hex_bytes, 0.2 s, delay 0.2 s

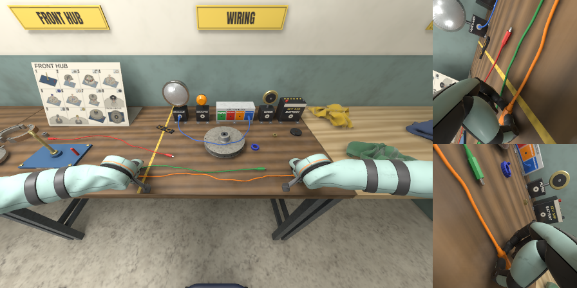R 301 467 304, 38 93 0, -1 0 100, 2, tips 15 27 90, 16 48 91, 6 37 59. L -302 467 301, -38 93 1, -1 0 -100, 3, tips 15 -27 90, 15 -48 91, 6 -37 59. Base. Head 0 31. Camera 466, 0 70 71, 100 0 0

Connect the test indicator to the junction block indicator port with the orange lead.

7ED7FF7CF7FC8007F2FFF8058197EF8077E97EE8008007F37F38027D480480080EFFF8067DE7F68078167F98008007F3800800800800800
